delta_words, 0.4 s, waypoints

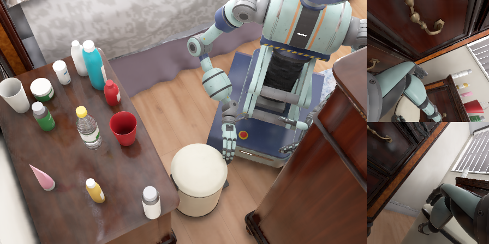R 246 1669 724, -7 66 -75, -7 -75 -66, 60, tips 15 9 124, 21 84 126, 4 84 125, -12 85 122. L 408 1375 683, -100 -7 -3, -1 -26 97, 96, tips 15 12 123, 21 -106 124, 4 -106 125, -13 -107 122. Camera 2029, 2 88 47, 100 -2 0

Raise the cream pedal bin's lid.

R left 15 up 16 near 20 tipaway 0 open 1t500500500i500501500m500501500r500500500 L down 1 tipaway 0
